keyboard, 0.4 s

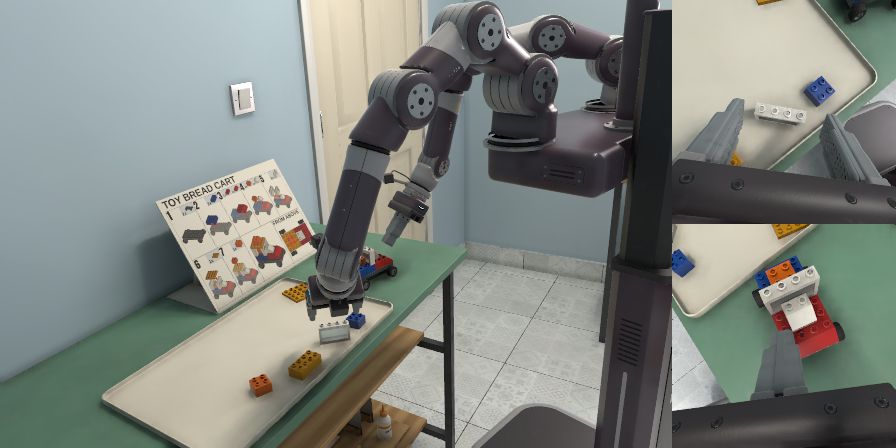R 89 514 1229, -57 77 -28, -43 1 90, 0. L -50 520 915, -11 77 63, 99 0 17, 77. Base. Camera 611, -3 35 94, 100 9 0

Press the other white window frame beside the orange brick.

R> a14 f11 s4 q1 L> a3 f35 w18 e1
